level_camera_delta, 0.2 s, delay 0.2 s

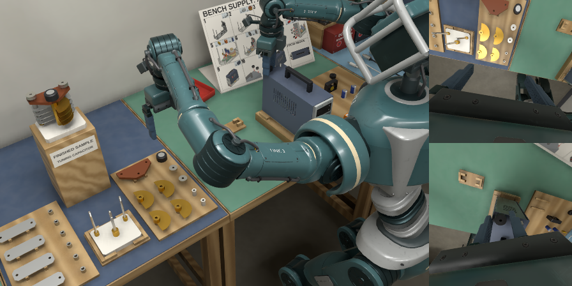R 135 809 1242, -1 100 0, 44 1 90, 37. L -130 728 884, 0 100 0, 82 0 57, 110. Base. Camera 1001, -3 67 74, 100 4 0

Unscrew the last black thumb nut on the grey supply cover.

R500500501500533500500 L500500500
